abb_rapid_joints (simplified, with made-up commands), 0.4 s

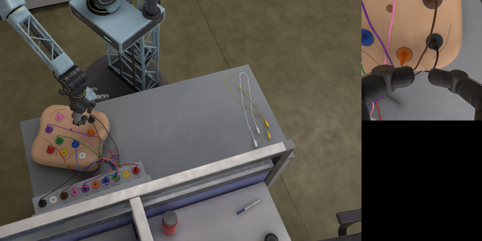R joints 16 55 74 119 -61 58 -109, 493 355 178, -4 5 -100, -95 -32 2, 16, tips 0 -21 158, 30 124 157, 0 18 160, -30 117 164. Torso joints 544. Base. Camera 951 1187 1811, -39 -28 -88, -67 74 6
MoveAbsJ [15.8,55.3,73.6,118.9,-61.5,58.3,-108.6], v10, fine, tool0;
g_MoveTo 16.0;
Set_thumb [0.0,-21.2,157.6];
Set_index [30.3,124.3,157.4];
Set_middle [0.0,18.1,159.8];
Set_ring [-30.3,116.7,163.9];
Set_torso [544.2];
Set_base [0.0,0.0,0.0];

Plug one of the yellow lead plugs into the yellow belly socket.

MoveAbsJ [0.0,50.7,68.7,118.7,-61.8,60.7,-87.5], v300, fine, tool0;
g_MoveTo 15.5;
Set_thumb [0.0,-20.4,157.8];
Set_index [30.3,124.3,156.4];
Set_middle [0.0,18.2,159.8];
Set_ring [-30.3,124.7,156.5];
Set_torso [542.1];
